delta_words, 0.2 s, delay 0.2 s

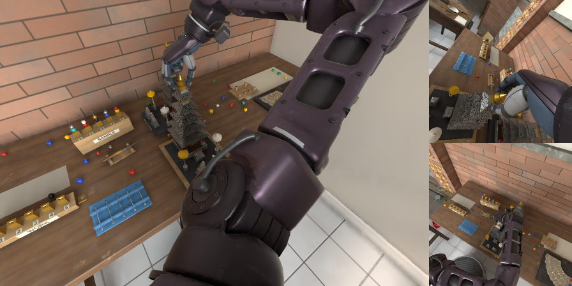R -84 268 432, 1 100 0, -98 1 -19, 19, tips 12 24 104, 20 55 105, 5 55 105, -8 34 51, -18 33 46. Base. Head -75 49. Camera 1328, 0 75 66, 100 0 0

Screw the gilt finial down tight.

R right 2 up 1 cw 51 close 15t502508498i499495499m500496499r500500498l500500498 B500500500
